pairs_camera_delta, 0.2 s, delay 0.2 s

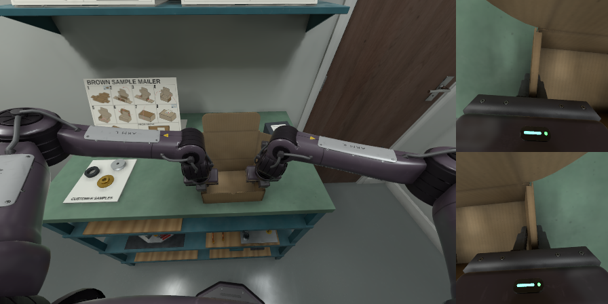R 115 111 651, -3 39 92, 100 -3 5, 19. L -91 124 649, -1 40 92, 100 -4 3, 9. Base. Head 6 46. Camera 577, 0 -69 -72

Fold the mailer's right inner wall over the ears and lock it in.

R: position x=+2 y=+1 z=+1 rotation rx=+0.0 ry=+0.6 rz=-0.7 grip=-19 | L: position x=-1 y=+0 z=+1 rotation rx=+0.6 ry=+0.0 rz=+0.0 grip=-9 | base forward=+0 left=+0 turn_left=+0.0
